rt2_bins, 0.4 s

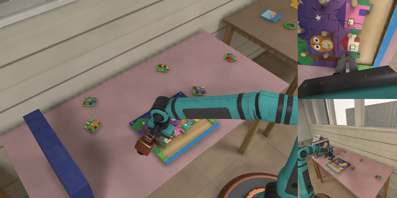R 530 352 28, 0 0 -100, -89 -46 0, 10. Camera -29 746 1099, 56 -33 -76, -51 -86 0

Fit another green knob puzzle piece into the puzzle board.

0 128 128 128 128 128 128 194
